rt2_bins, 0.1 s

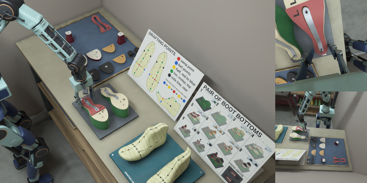R 398 -322 61, 4 1 -100, -100 2 -4, 63. Base. Camera 8 -1260 1323, 39 50 -77, 79 -61 1

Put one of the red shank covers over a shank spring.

0 128 128 128 128 128 128 182 128 128 128
